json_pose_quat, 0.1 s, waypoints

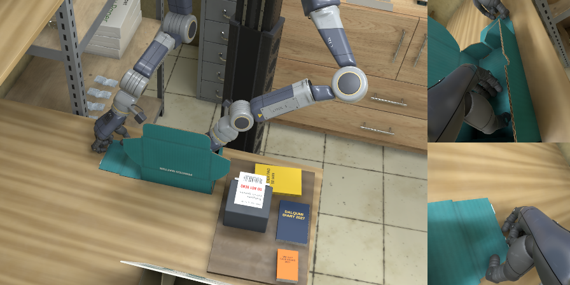R 478 -200 848, -7 11 -99, 80 -58 -12, 28, tips 16 17 107, 16 76 106, 6 43 74, -10 40 66, -22 39 60. L 428 62 867, 9 4 -99, -51 86 -1, 39, tips 13 -20 124, 20 -74 125, 4 -73 125, -12 -75 122, -27 -76 109. Base. Camera 1413 524 2174, -62 -26 -74, -45 89 6
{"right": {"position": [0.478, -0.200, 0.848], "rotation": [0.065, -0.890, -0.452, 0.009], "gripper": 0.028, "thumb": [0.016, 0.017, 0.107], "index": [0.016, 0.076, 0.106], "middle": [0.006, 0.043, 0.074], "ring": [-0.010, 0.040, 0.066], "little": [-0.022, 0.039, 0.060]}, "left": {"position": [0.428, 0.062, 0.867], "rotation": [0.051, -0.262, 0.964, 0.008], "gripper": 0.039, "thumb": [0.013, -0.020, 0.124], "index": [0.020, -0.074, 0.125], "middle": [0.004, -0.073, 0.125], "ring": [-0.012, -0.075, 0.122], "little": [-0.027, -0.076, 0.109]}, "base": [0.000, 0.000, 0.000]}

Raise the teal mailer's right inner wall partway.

{"right": {"position": [0.478, -0.198, 0.843], "rotation": [0.067, -0.885, -0.460, 0.013], "gripper": 0.029, "index": [0.016, 0.079, 0.109], "middle": [0.006, 0.044, 0.074], "little": [-0.021, 0.039, 0.060]}, "left": {"position": [0.427, 0.066, 0.853], "rotation": [0.050, -0.261, 0.964, 0.013], "gripper": 0.024, "thumb": [0.015, -0.025, 0.123], "index": [0.020, -0.071, 0.125], "middle": [0.004, -0.073, 0.124], "ring": [-0.012, -0.074, 0.122]}}
